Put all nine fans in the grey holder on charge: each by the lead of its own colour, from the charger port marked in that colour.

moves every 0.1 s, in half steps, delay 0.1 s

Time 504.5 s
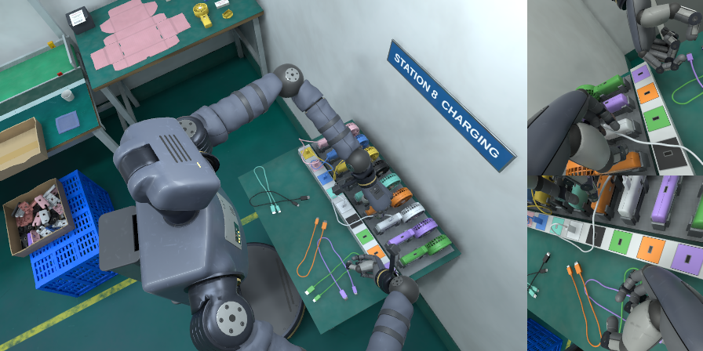C562 R529778309414544526551571548011t517528607i517566608m506543574r490540566l478539560e517714220 L551773348500600500435500576010t515471624i515435625m506457573r490459563l478461558e490685418

Lr500500502
hold
Lr500501501
Li500499500
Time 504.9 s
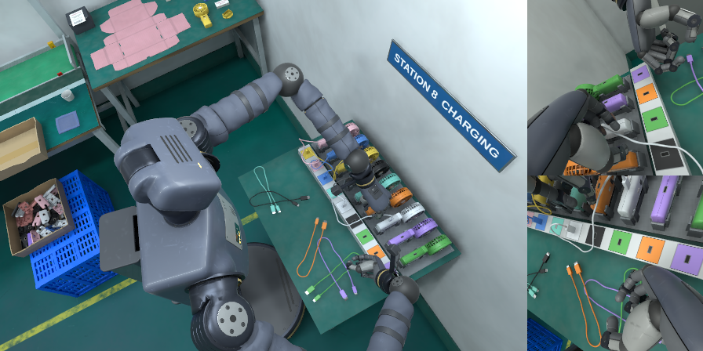C562 R529778309414544526551571548011t517528607i517566608m506543574r490540566l478539560e517714220 L550773348499600500435499576010t515471624i515435625m507457574r490459565l479461559e490685418

Lt500506502i499492502
Lt500520502i499478502
Lt501532500i500468499
Lt501533497i501470496
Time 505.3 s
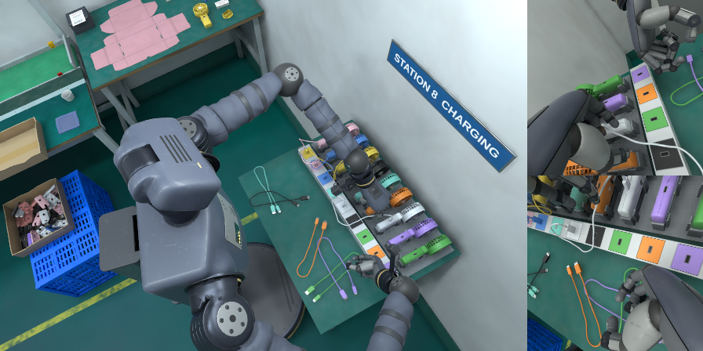C562 R529778309414544526551571548011t517528607i517566608m506543574r490540566l478539560e517714220 L550773348499600500435499576023t514479626i514425627m506457574r490460566l479461559e490685418

hold
hold
hold
hold
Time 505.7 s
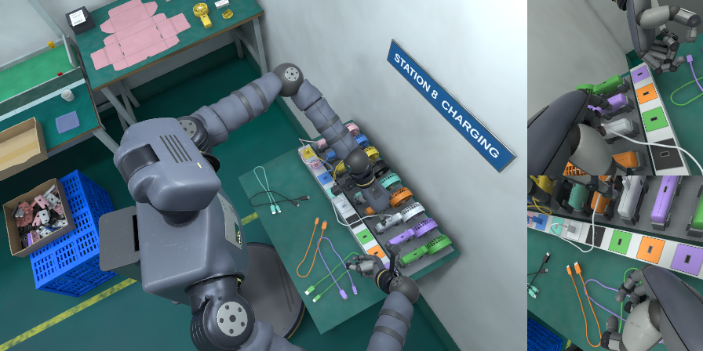C562 R529778309414544526551571548011t517528607i517566608m506543574r490540566l478539560e517714220 L550773348499600500435499576070t515511623i515395624m506457574r490460566l479461559e490685418

Lt500501500
hold
Rt500498503i499503505
Rt501488513i498514514
Rt502473517i497529516
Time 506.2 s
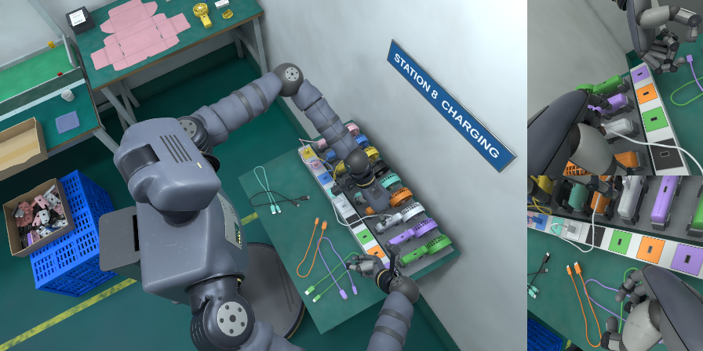C562 R529778309414544526551571548014t517527609i517568612m506544574r490540566l478539560e517714220 L550773348499600500435499576072t515513623i515395623m506457574r490460566l479461559e490685418

Rt500466512i499532509
Rt498474503i501519501
Rt496487498i501509498
Rt497495499
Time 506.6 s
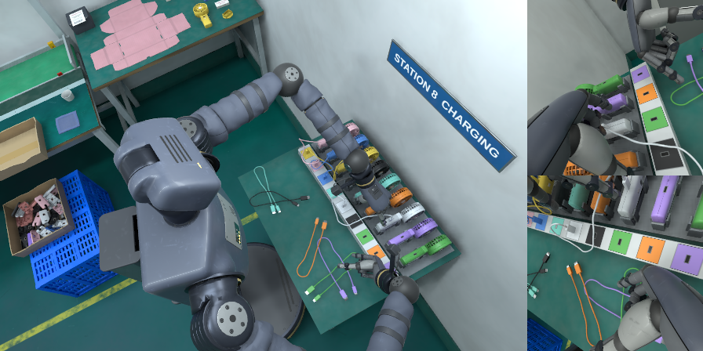C562 R529778309414544526551571548066t517491624i515601625m506544574r490540566l478539560e517714220 L550773348499600500435499576072t515512623i515395623m506457574r490460566l479461559e490685418

hold
Rt500499500
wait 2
R500496500t500512502i500492501 L474508506500488500500t500493501i500514502
R500494500t500516502i500488501 L446516510499478502500t500488501i500519496
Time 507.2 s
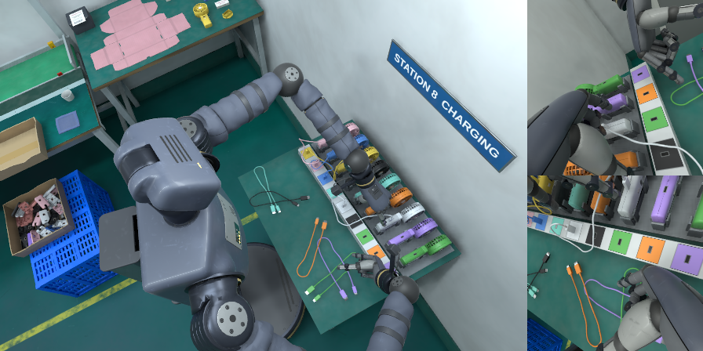C562 R529778309414544526551571548070t515488623i515603625m506544574r490540566l478539560e517714220 L550773348499600500435499576072t515512623i515395623m506457574r490460566l479461559e490685418

Rt500514501 L429522509497472503500t500488501i500516494
Rt500509499i500495498 L422528511496468500500t500489497i501513483
Rt500508499i500493499 L418538514496464500500t500489491i501511487
Rt500511500i500489500 L418544514497462501500t500487483i501510492
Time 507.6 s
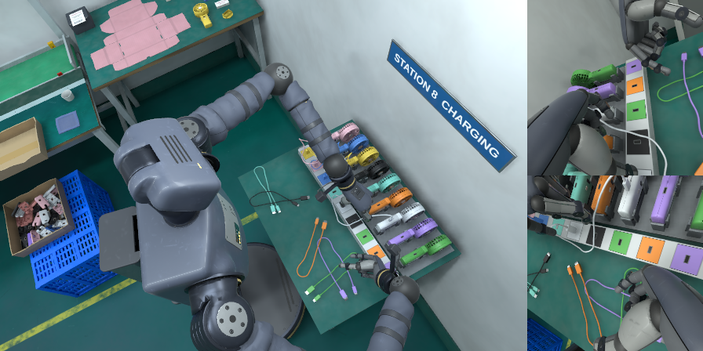C562 R529778308414544526551571548046t515505625i515590626m506544574r490540566l478539560e517714219 L536778350498600498421500561045t515498624i516418616m506457574r490460566l479461559e480694426

Rt500512500i500488500 L422550511497464501500t500490485i501510498
Rt500510500i500488500 L429556509497466501500t501489492i501505500
Rt500509500i500488500 L442560508497476501500t501489497i500505500
Rt500508500i500488500 L458558506497486501500t501494500i500501500e467540497
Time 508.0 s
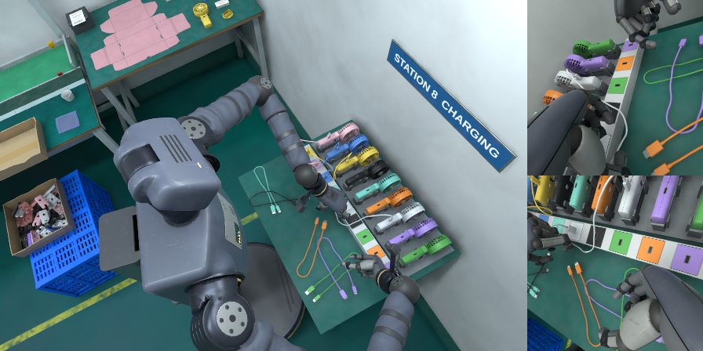C562 R529777309414544526551571548026t515518624i515576626m506544574r490540566l478539560e517714219 L519789352498600495407500537024t516482607i517431608m506457574r490460566l479461559e464711431

Rt500509500i500494500 L479536504500494500500t500498499i501506498m500500499r500500499l500500499
Rt500504500i500495500 L494512500t500502500i500501500m500499500r500500501l500500501
Rt500504500 Lt500498500r500500501l500500501
Rt500503499i500495499 Lt500498499i500501500m500500501l501500500
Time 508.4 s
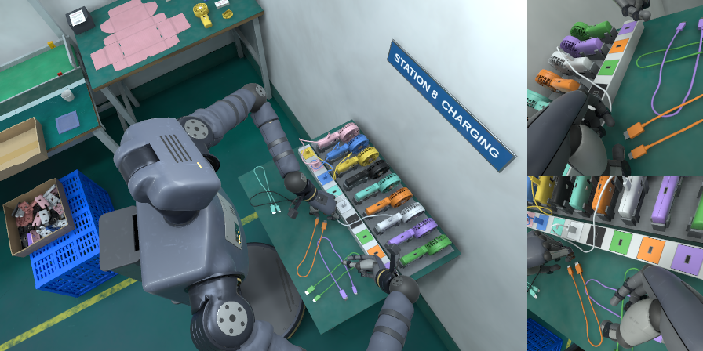C562 R529778309414544526551571548012t515528625i515565626m506544574r490540566l478539560e517714219 L513797353498600494405500531016t517477606i518435607m506457573r490460566l479461559e460717431

Rt500502500i500499500 L499502497t501491497i502509496m500500498r500499498l500499498
L500514485503500499500t500498499i500502499m499500500r500500499l500500499
L501526472507500499500t500500501i499497501m500500501
L501530468r500500501l500500501
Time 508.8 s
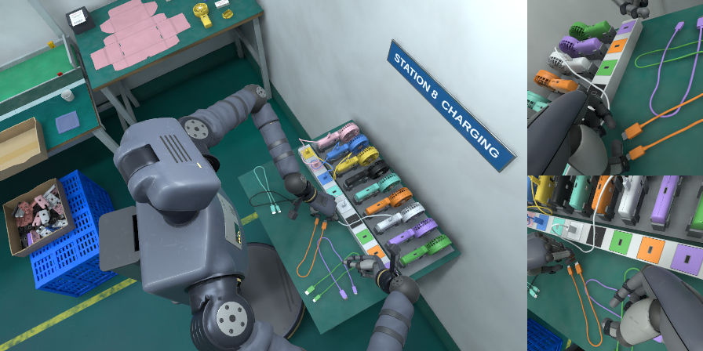C562 R529777309414544526551571548008t515530624i516563626m506544574r490540566l478539560e517714219 L513798352499600495405500531008t517471605i519439605m506456573r490460565l479461559e460718430

L499528471503500499500
L500526480503498499500i500499501
L499522491
L501512503
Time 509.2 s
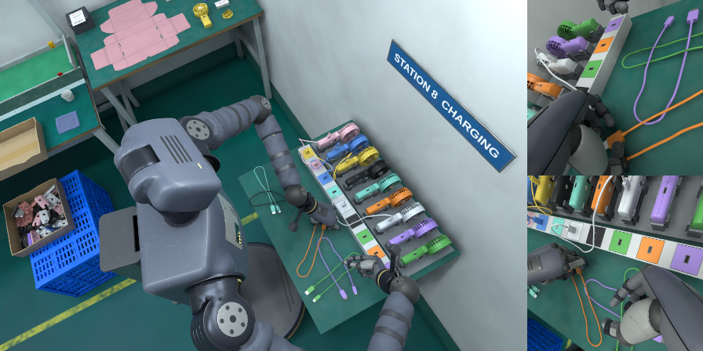C562 R529778308414544526551571548008t515530625i516563626m506544574r490540566l478539560e517714219 L514805346499600499405500531013t517473606i517434607m507456574r490460566l478461560e463724423

L503504514
L506500518
L506502518
L502504512
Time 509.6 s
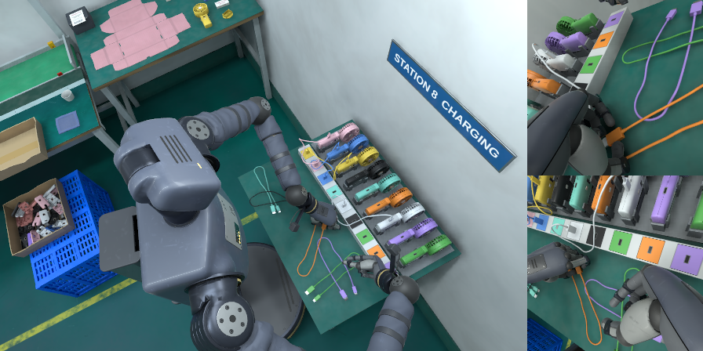C562 R529778309414544526551571548008t515530625i516563626m506544574r490540566l478539560e517714219 L514806348499600499405500530013t517473606i518434608m507456574r490460566l478461560e462725424

L496506505
hold
Lt499501501
hold
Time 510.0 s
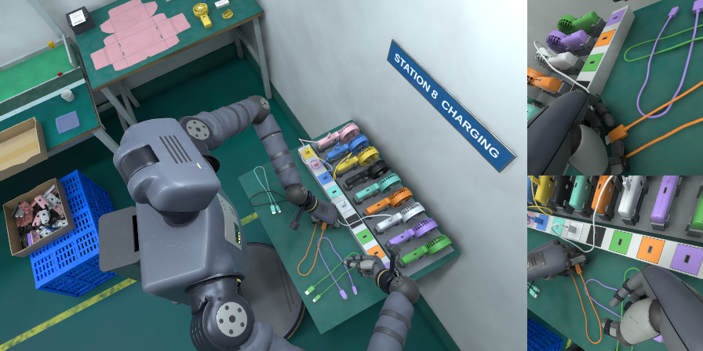C562 R529778308414544526551571548008t515530625i516563626m506544574r490540566l478539560e517714219 L514806349499600499405500530012t518472605i518434608m507456574r490460566l478461560e461724424

hold
Lt499496501i500505500
Lt500496501
Li501505500
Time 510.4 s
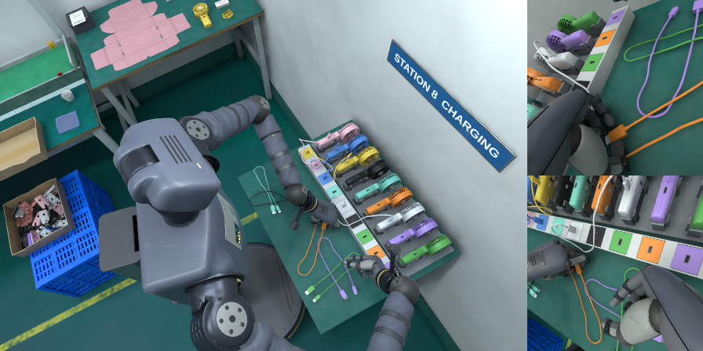C562 R529778308414544526551571548008t515530625i516563626m506544574r490540566l478539560e517714219 L514806349499600499405500530011t518471606i517435608m507456574r490460566l478461560e461724424

Li501505500
Lt499498500i501505500
Lt499501500i500501499
Lt499499498i500502497m500500498r500500498l501500499
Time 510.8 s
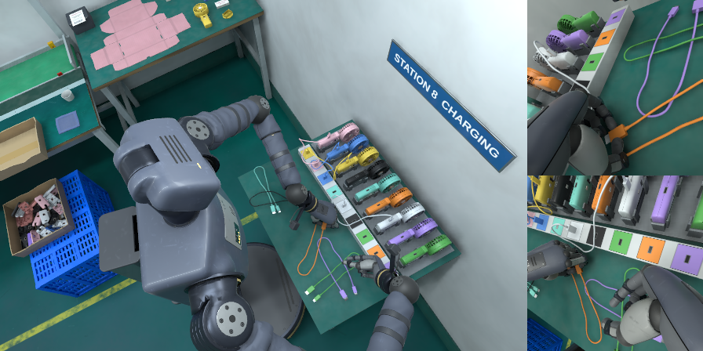C562 R529778309414544526551571548008t515530625i516563626m506544574r490540566l478539560e517714219 L514807349499600499405500530005t518468606i518440609m507456574r490460566l478461560e461724424

Lt500496498i501505497m500500497r500500497l501500497
L499504502m500500497r500500497
L499504502t500495499i501506498m500500497r500500497l501500497
Li501507497m500500497r500500497
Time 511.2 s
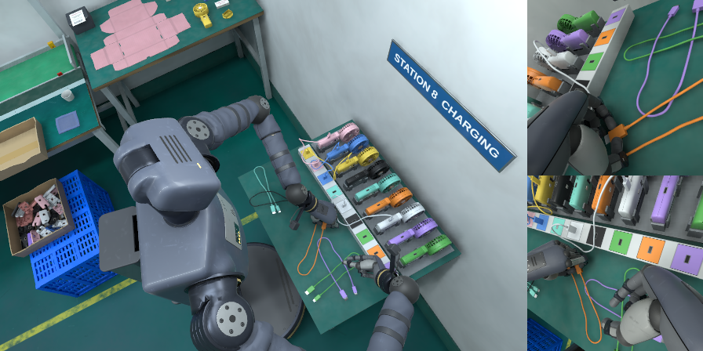C562 R529778309414544526551571548008t515530625i516563626m506544574r490540566l478539560e517714219 L514807349499600499405500530004t519467606i519440608m507456572r490460563l479461557e461724424

Lm500500497r500500497l500500498
Lt500495498m500500497r500500497l500500498
hold
Lm500500497r500499497l500499498
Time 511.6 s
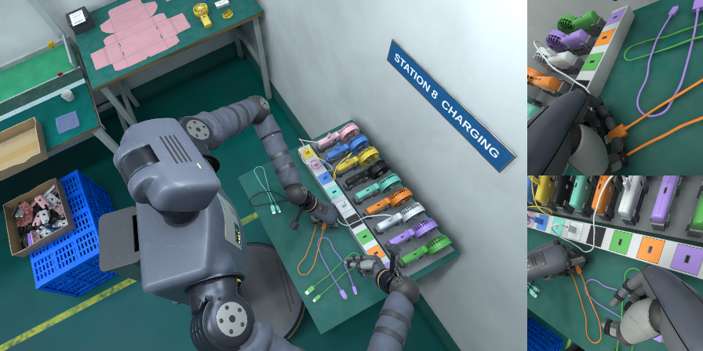C562 R529778308414544526551571548008t515530625i516563626m506544574r490540566l478539560e517714219 L514807349499600499405500530004t519467606i519440608m507456567r490460559l479460554e461724424

hold
Lm500500497l500499498
hold
Lm500499498r499499499l500499499
hold
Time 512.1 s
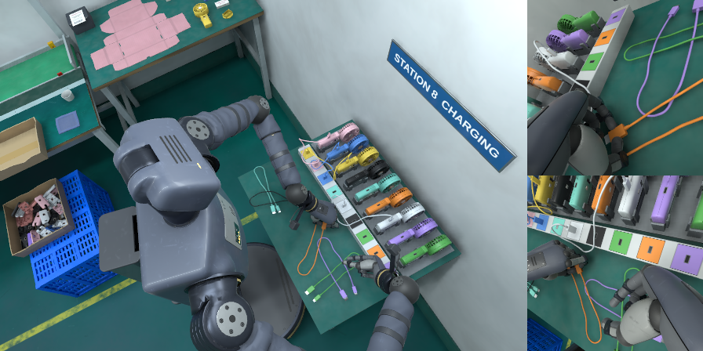C562 R529778309414544526551571548008t515530625i516563626m506544574r490540566l478539560e517714219 L514807349499600499405500530004t519467606i519440608m507456563r490459557l478459551e461724424

hold
Lr500498499
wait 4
R496496505507492488500 L500494500e506492502
R492490508515484476500 L498484499t500491496i502510495m500500501r500501501
R491488507516482472500 L500472496496500498500t500488494i502513493
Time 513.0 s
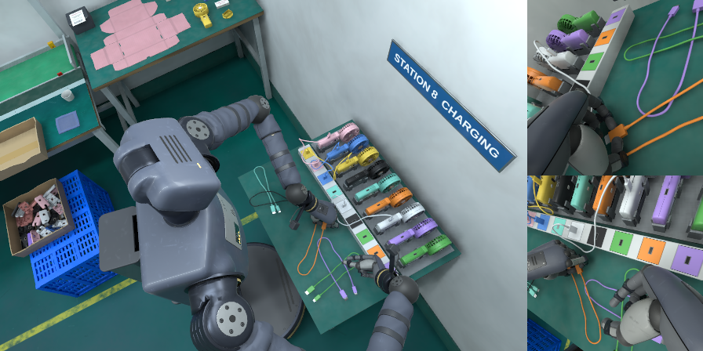C562 R529777309415546525552568551008t515530625i516563626m506544574r490540566l478539560e517714219 L514806349499600499405500530004t519467606i519441608m507455563r490457556l478458551e462724425

R491488507516484472500 L499468491494498500500t500492496i501509495
R491488505518484473500 L498468488488494502500t500494497i501507496m500500499r500499499
R491488505518482473500 L499472487482490501500
R494488504516482472500 L502476486478488500500
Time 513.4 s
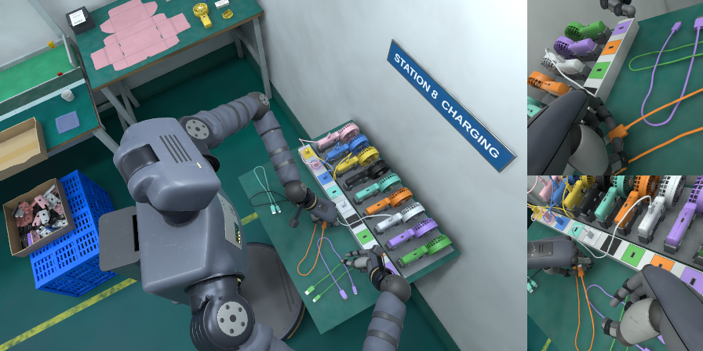C562 R527775310423561521557549566008t515530625i516563626m506544574r490540566l478539560e514713215 L514800347499600494404501528004t519467606i518441608m507455563r490457556l478458551e461722426

R491488505518482473500 L501480487480488500500
R491488505518482473500 L499482487480488500500
R494488504516482472500 L499484487478488500500
R492490503515482474500e491494485 L499486487478490500500
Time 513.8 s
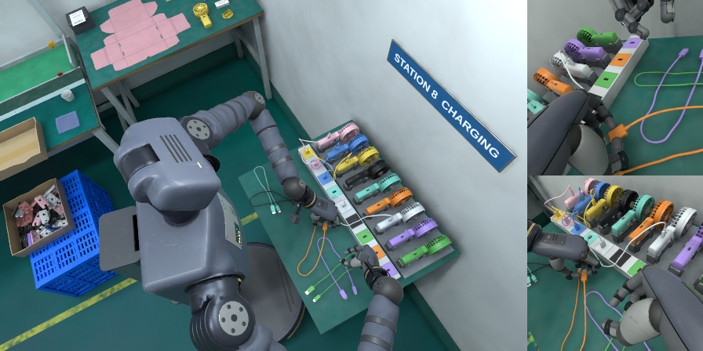C562 R526773311435573520555528579008t515530625i516563626m506544574r490540566l478539560e512713211 L514795344500598479402505519004t519467606i518441608m507455562r490457556l478458551e457723428

R492490503517484475500e491494485 L499488487480490500500
R494490504518484473500 L500488485480488500500
R494490504518482473500 L499490487480488502500e485508500
R492490503516482472500 L501490487480488500500e485508500
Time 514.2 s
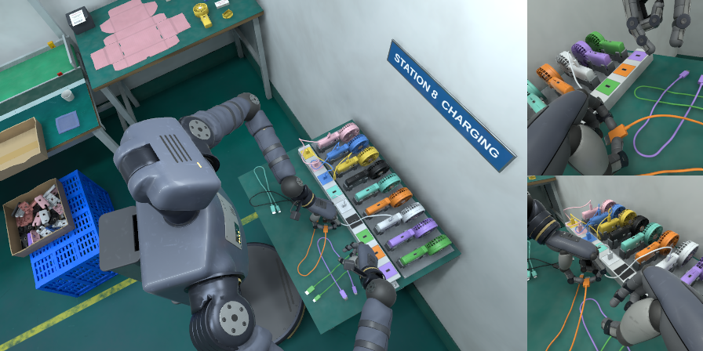C562 R525771312448583522547506588008t515530625i516563626m506544574r490540566l478539560e510712208 L514792340503593464401507509004t519467606i518441608m507455562r490457556l478458551e452725428

R492490503516482472500 L501490487480488500500
R494490504518482473500 L499490487478488500500
R492490503517482475500 L499492487478488500500
R492490503518482473500 L499492487480490500500
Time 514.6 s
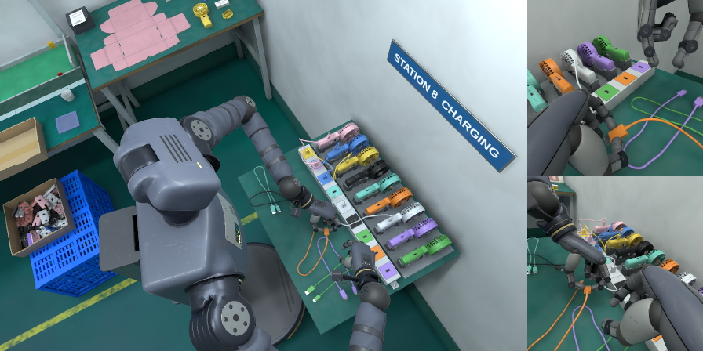C562 R524769313463589527534486593008t515530625i516563626m506544574r490540566l478539560e507713205 L514790337506586450400507499004t519467606i518441608m507455562r490457556l478458551e448728428

R493492506518482473500 L499492487480490500500
R494492504518484473500 L501492487480488500500
R494492504516484472500 L499492487478488500500
R493494506516482472500 L500492485478488500500
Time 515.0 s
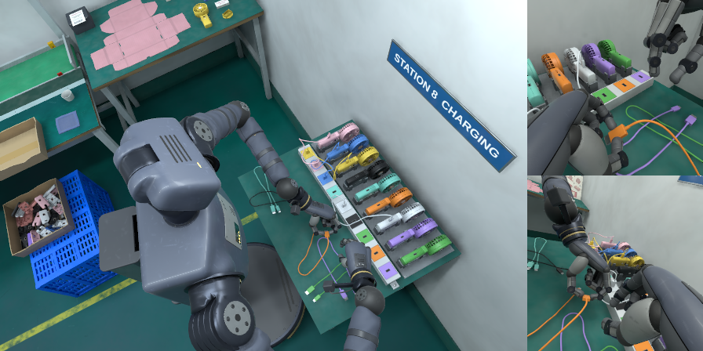C562 R523767314478591535516468593008t515530625i516563626m506544574r490540566l478539560e503715203 L514788333511578438401506490004t519467606i518441608m507455562r490457556l478458551e443732426

R493494506518482473500 L500492485480488500500
R493494506518482473500 L499492487480488500500
R492496508516482472500 L499492487480488500500
R494500510516482472500 L499492487480488500500
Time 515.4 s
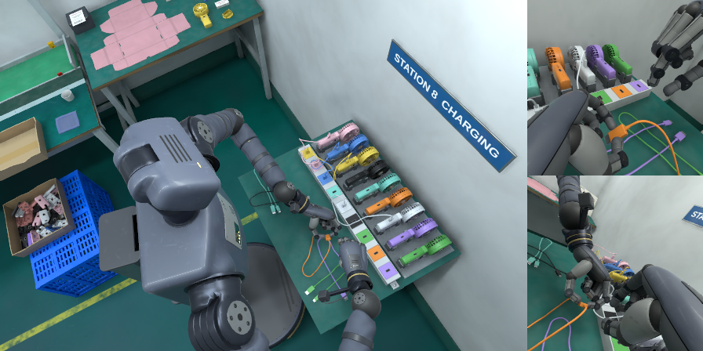C562 R522766316492589545496455589008t515530625i516563626m506544574r490540566l478539560e499718202 L515785330516567428402503481004t519467606i518441608m507455562r490457556l478458551e436737423

R494504510515482474500 L499492487480488500500
R493512517511488483500 L499492487480490500500e477518482
R495520522506494492500 L501490487483492499500e483514484
R498516516 L501494492491494501500e488510488
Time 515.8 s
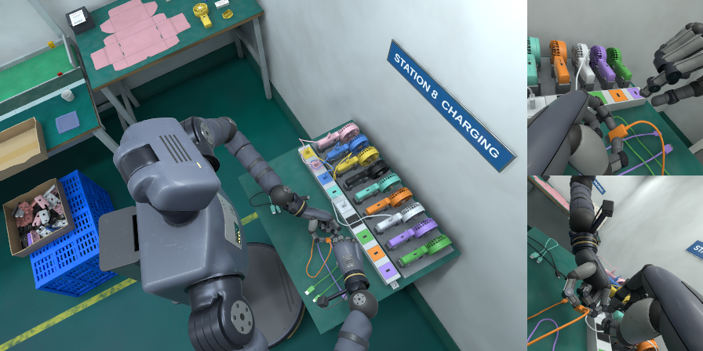C562 R521767319502584554477448582008t515530625i516563626m506544574r490540566l478539560e496724204 L515783326523556420404499472004t519467606i518441608m507455562r490457556l478458551e430742418

Le494504493
R500502500
hold
R500500500
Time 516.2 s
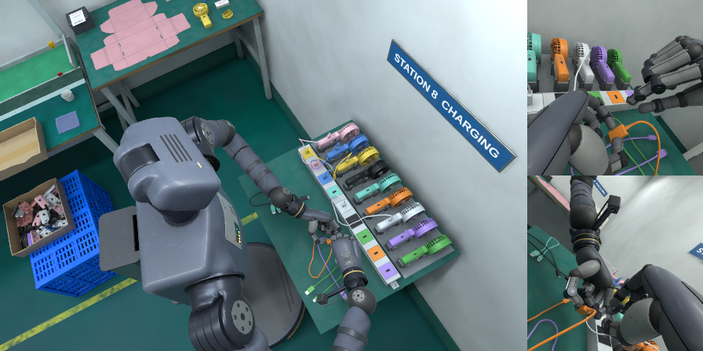C562 R521769321502584554475448582008t515530625i516563626m506544574r490540566l478539560e496726206 L515782325525553419405498470004t519467606i518441608m507455562r490457556l478458551e428743416

R498500499
R487510499504500502500
R476522501507498503500
R474530504507496503500
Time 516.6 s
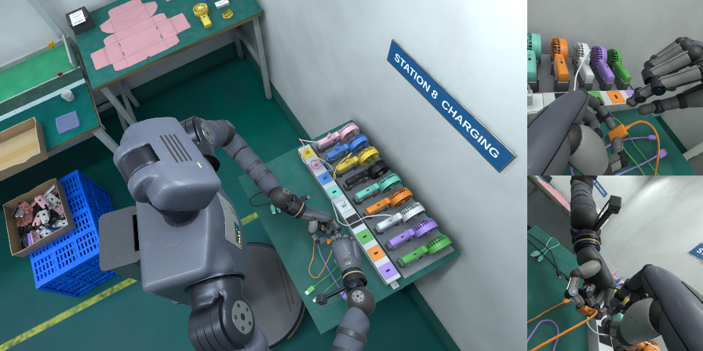C562 R520770321502583555476447581008t515530625i516563626m506544574r490540566l478539560e495727206 L515782325525553419405498470004t519467606i518441608m507455562r490457556l478458551e428743416

R481532509506498502500e488522512
R486530512
R493522512
R497512507
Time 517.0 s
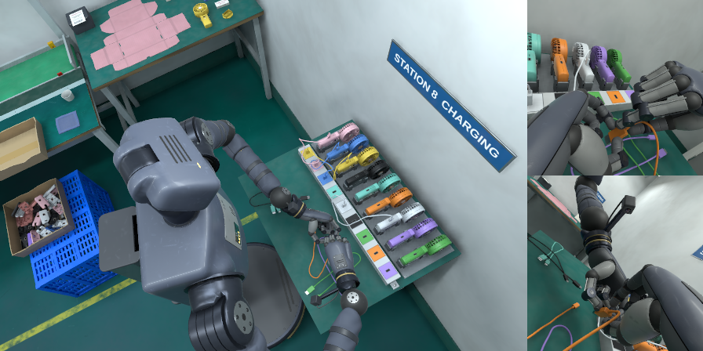C562 R515776323499581559475443578008t515530625i516563626m506544574r490540566l478539560e491731208 L515782325525553419405498470004t519467606i518441608m507455562r490457556l478458551e428743417

hold
hold
hold
hold
Rt499505500i500495500
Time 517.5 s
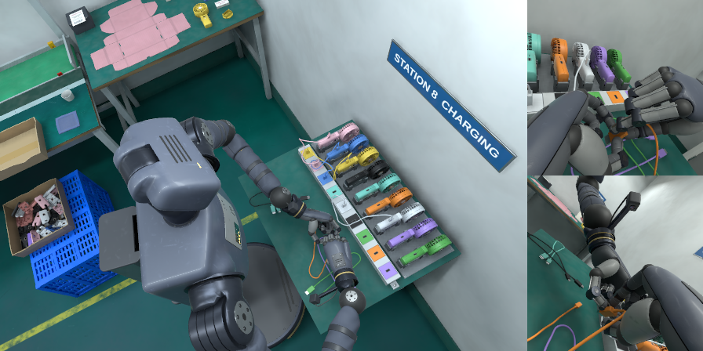C562 R515778324499581559475443578008t515530625i516563626m506544574r490540566l478539560e491733209 L515782325525553419405498470004t519467606i518441608m507455562r490457556l478458551e428743417

Rt500505500i501494500
Rt500506500i501493500
Rt500506500i500493500
Rt500505500i500498500
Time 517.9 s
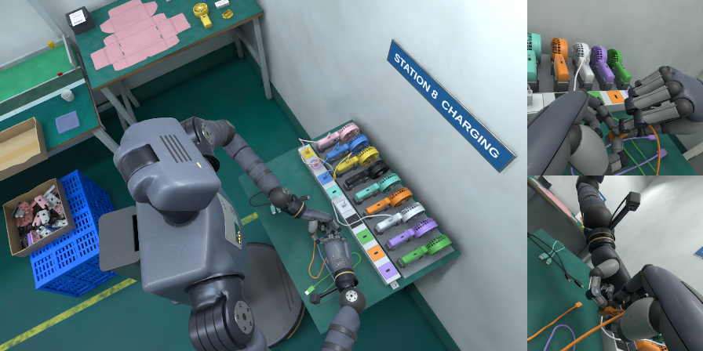C562 R515778324499581559475443578000t515536625i516558626m506544574r490540566l478539560e491732209 L515782325525553419405498470004t518467606i518441608m507455562r490457556l478458551e428743417

Rt500502499i501496498 L500498500
Rt501509497i502488496m500500499l501500499
Rt501515495i502483494m500500497r500500497l501500497
Rt502519494i503483494
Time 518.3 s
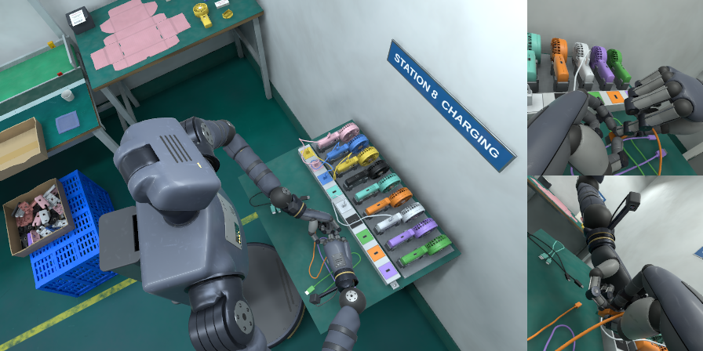C562 R515778324499581559475443578000t515535625i516553626m506544573r490540566l479539559e491732209 L515782325525553419405498470004t518467607i518441608m507455562r490457556l478458551e428743417

Ri503484494m500500497r500500497l501500497
Rm500500497r500500497l501500497
Rm500500497r500500497
Rm500500497r500500497l500500498
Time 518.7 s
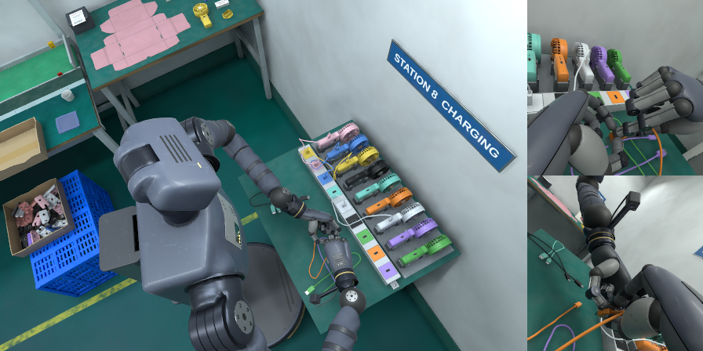C562 R515778324499581559475443578000t515536625i518553626m506544569r490540561l479539555e491732209 L515782325525553419405498470005t519468607i518441607m507455562r490457556l478458551e428743417

hold
Rm500500497r500501497l500501498
hold
Rm500500497
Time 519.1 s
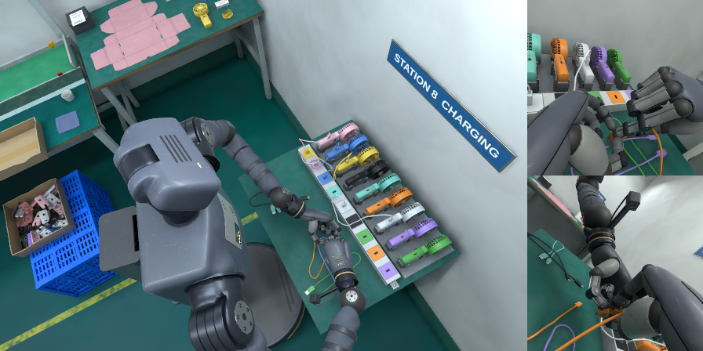C562 R515778324499581559475443578000t515536625i518553626m506544566r491540558l479540553e491732209 L515782325525553419405498470005t519468607i518441607m507455562r490457556l478458551e428743417

hold
Rm500501498r499501499l500501499
hold
hold
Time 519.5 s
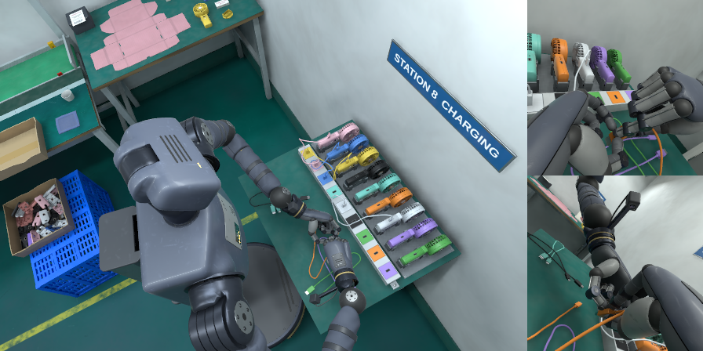C562 R515778324499581559475443578000t515536625i518553626m506544563r490541557l479541552e491732209 L515782325525553419405498470005t519468607i518441607m507455562r490457556l478458551e428743417

Rr500502499l500501499
Lt500493495i501506498
hold
hold
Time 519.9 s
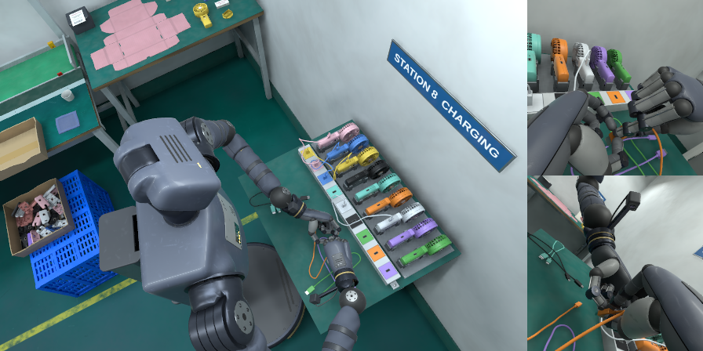C562 R515778324499581559475443578000t515536625i518553626m506545563r490543556l478542551e491732209 L515782325525553419405498470005t519468607i518441608m507455562r490457556l478458551e428743417

hold
hold
hold
hold
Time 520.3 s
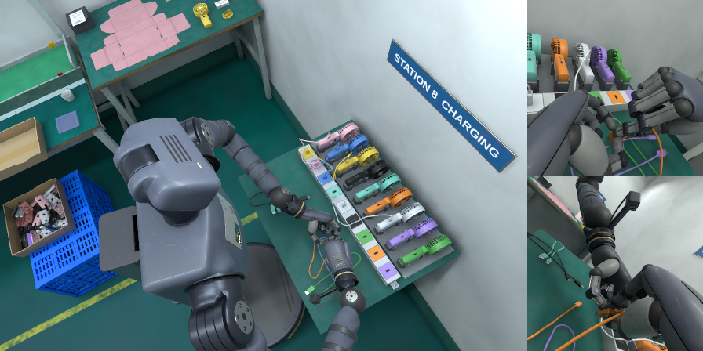C562 R515778324499581559476443578000t515536625i518553626m506545563r490543556l478542550e491732209 L515782325525553419405498470005t519468607i518441608m507455562r490457556l478458551e428743417

hold
hold
hold
hold
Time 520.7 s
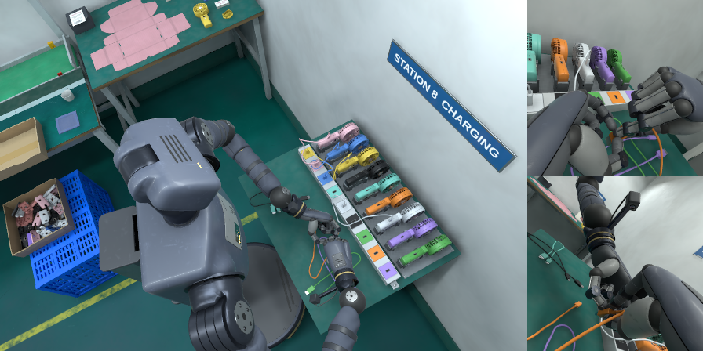C562 R515778324499581559476443578000t515536625i518553626m506545563r490543556l478542550e491732209 L515782325525553419405498470005t519468607i518441608m507455562r490457556l478458551e428743417

hold
hold
hold
Lt500496497i501503499
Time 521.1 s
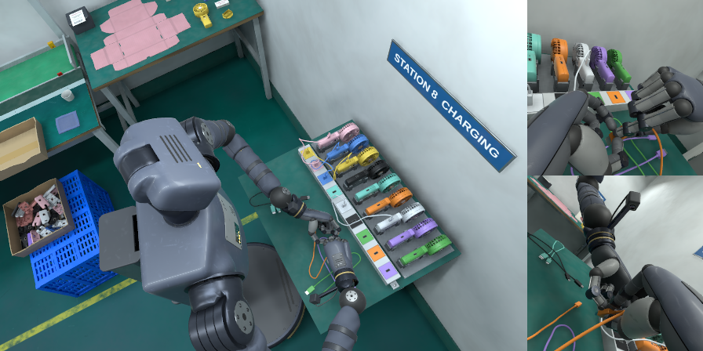C562 R515778324499581559476443578000t515536625i518553626m506545563r490543556l478542550e491732209 L515782325525553419405498470005t519468607i518441608m507455562r490457556l478458551e428743417

Lt500501500i500501500
Lt500502500i500499500
Lt500503500i499497500
Lt500504501i499495500
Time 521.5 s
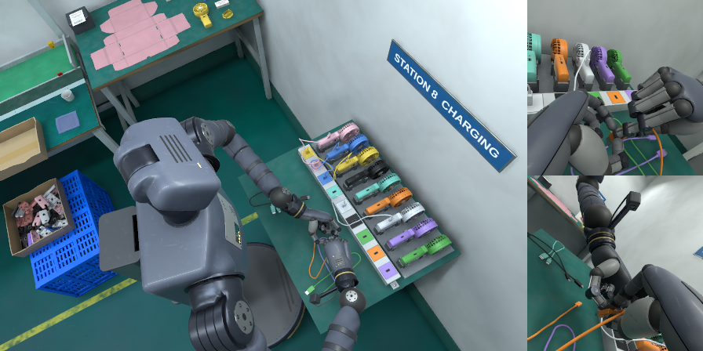C562 R515778324499581559475443578000t514536625i518553626m506545563r490543556l478542550e491732209 L515782325525553419405498470006t518469607i518441608m507455562r490457556l478458551e428743417

Lt499506500i499493500m500501503r500501502l500501501
Lt499503500i499494500m500501507r500504503l500501504
Lt499501499m500501508r500501505l500501503
Lm500500506r500501503l501501505
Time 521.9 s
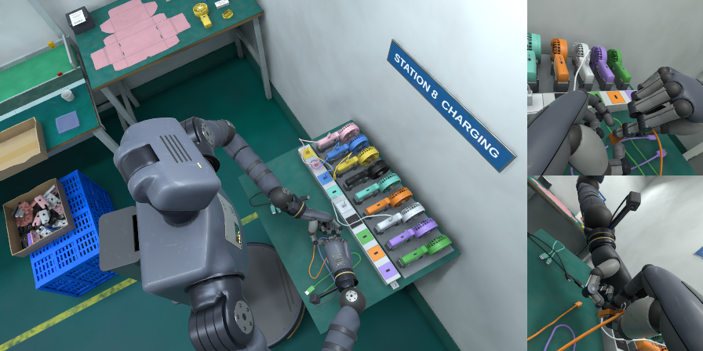C562 R515778324499581559475443578000t514537625i518553626m506545563r490543556l478542550e491732209 L515782325525553419405498470015t518474607i517433608m507457568r490459558l478460554e428743417

Lm500500505r500499505l500500503
L498500506l500500503
L497502518
L493500532r500500502
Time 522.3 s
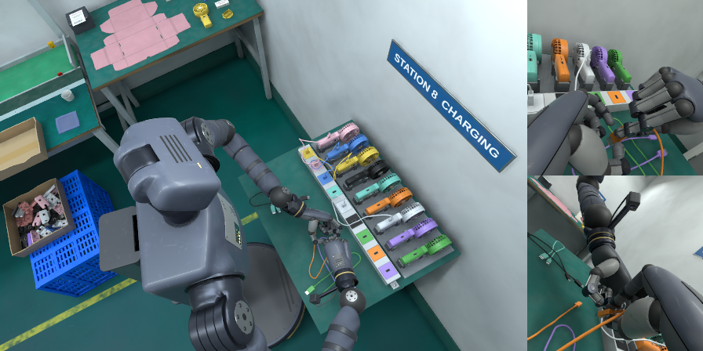C562 R515778324499581559475443578000t514537625i518553626m506545563r490543556l478542550e491733209 L515782326525553419405498470015t517474607i517432608m507457574r490459564l478460558e428743417

L490498544l501500501
R503494497 L490494554r500501501
R510482491498498499500 L488488560r500501501l500501501
R523476486491498496500 L488484560l500501501
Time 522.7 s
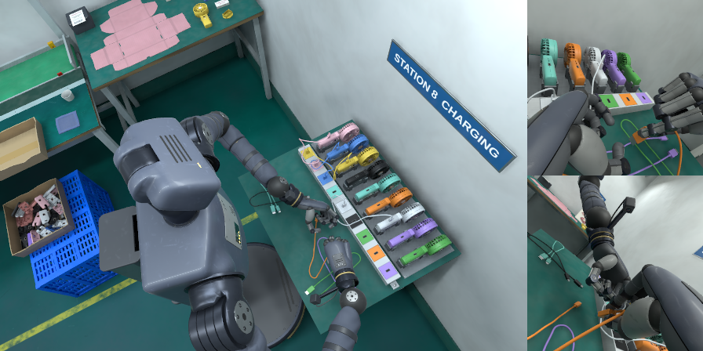C562 R516777323499581558475443579000t514537625i518553626m506545563r490543556l478542550e491732209 L513781337525553419405498470015t517474607i517432608m507457574r490459565l479460559e424738423

R541478485482496492500 L489484556
R555484488474496489500 L493488543
R562490491472496488500 L498494521
R564496492471494486500
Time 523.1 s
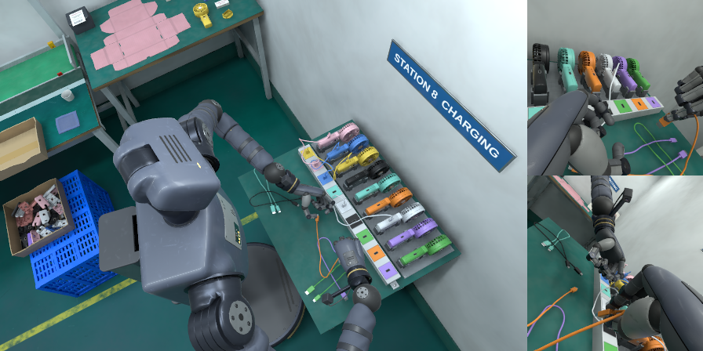C562 R525773320503589546470457585000t514537625i518553626m506545563r490543556l478542550e499725208 L511778347525553419405498470015t517474607i517432608m507457574r490460566l478461560e419730430

R565502495471494486500e554468531
R566506497470496488500
R567512500469494487500
R565518501471494486500
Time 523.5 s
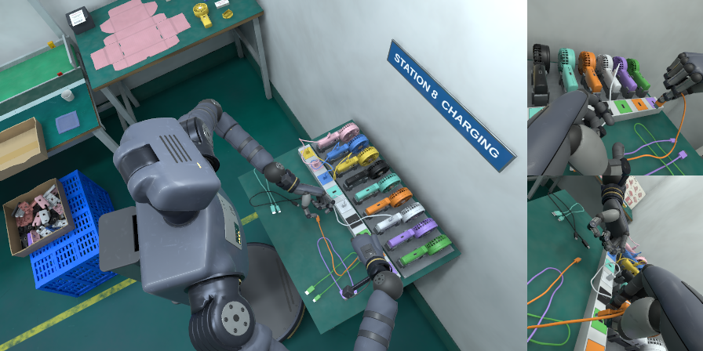C562 R540774318511596526463480591000t514537625i518553626m506545563r490543556l478542550e510719215 L511778347525553419405498470015t517474607i517432608m507457574r490460566l478461560e419730430

R559522503475496487500
R549526503480496490500
R535528504488498493500
R520522504
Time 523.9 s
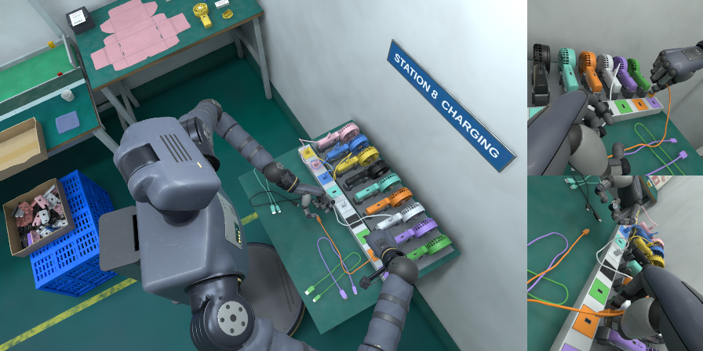C562 R553779318519598510459499591000t514537625i518553626m506545563r490543556l478542550e518717225 L511778347525553419405498470015t517474607i517432608m507457574r490460566l478461560e419730430

R507510503
R502502501500500500500
hold
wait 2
R498508499504512502500
